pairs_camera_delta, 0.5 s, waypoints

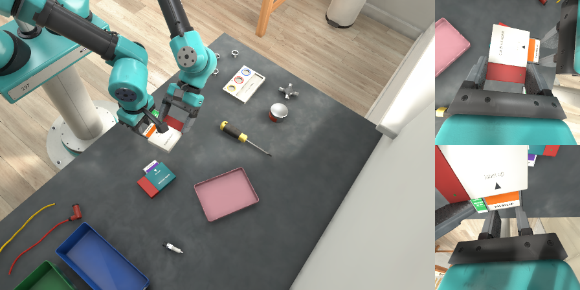R -223 -58 886, -7 48 87, -49 75 -45, 30. L -126 -66 884, -41 88 25, -87 -46 18, 70. Camera 1708, 7 -48 -88

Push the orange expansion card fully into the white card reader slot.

R: position x=+9 y=+5 z=-2 rotation rx=-0.4 ry=+1.2 rz=+0.1 | L: position x=-9 y=-4 z=+2 rotation rx=+0.2 ry=+0.5 rz=+3.2 grip=-10
